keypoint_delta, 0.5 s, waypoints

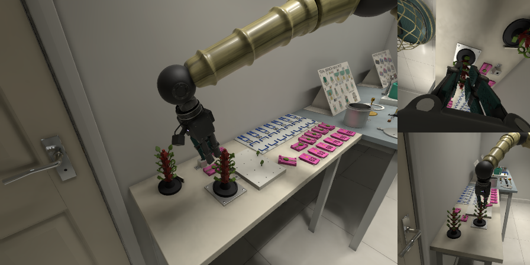R 12 311 467, 29 94 20, -58 1 82, 17. Camera 506, -3 46 89, 100 7 0

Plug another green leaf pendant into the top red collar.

R502503502490500515509500487
